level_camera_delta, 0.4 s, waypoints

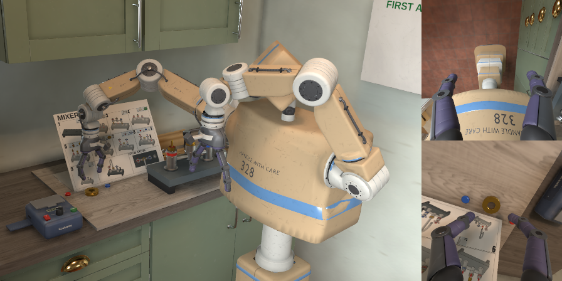R -396 767 1619, -1 100 1, -52 0 -85, 62, tips 0 -40 146, 0 39 147. L 28 558 1193, 0 100 0, -65 0 76, 126, tips 0 75 146, 0 -74 147. Base. Camera 864, 2 35 93, 100 -6 0

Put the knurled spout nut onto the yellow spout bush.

R498534503500505498501t500500500i500500500 L500500500
